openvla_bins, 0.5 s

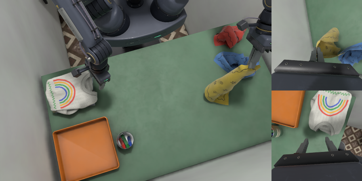R -168 -41 861, -21 39 90, -60 -78 20, 60. L 416 -95 717, -1 78 62, 0 -62 78, 2. Base. Camera 984, 0 -25 -97

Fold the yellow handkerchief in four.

128 128 128 128 128 128 138 68 135 88 104 134 160 7 128 128 128
